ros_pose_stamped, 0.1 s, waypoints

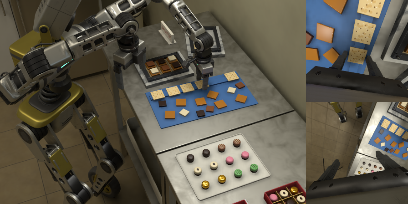R 403 22 315, 0 0 -100, 0 100 0, 110. L 453 408 27, 0 -1 -100, -80 60 0, 58. Base. Camera 1203 -876 1329, -45 57 -69, 81 59 -4
right_pose: {position: {x: 0.4030, y: 0.0222, z: 0.3148}, orientation: {x: 0.000, y: 1.000, z: 0.000, w: 0.000}}
right_gripper: {position: 0.1100}
left_pose: {position: {x: 0.4534, y: 0.4079, z: 0.0272}, orientation: {x: 0.449, y: -0.893, z: 0.003, w: 0.002}}
left_gripper: {position: 0.0578}
base: {forward: 0.0000, left: 0.0000, turn_left: 0.000}

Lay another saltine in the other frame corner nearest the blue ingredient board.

right_pose: {position: {x: 0.4025, y: 0.0230, z: 0.3147}, orientation: {x: 0.000, y: 1.000, z: 0.000, w: 0.000}}
left_pose: {position: {x: 0.4533, y: 0.4078, z: 0.0279}, orientation: {x: 0.444, y: -0.896, z: 0.005, w: -0.001}}
left_gripper: {position: 0.0459}
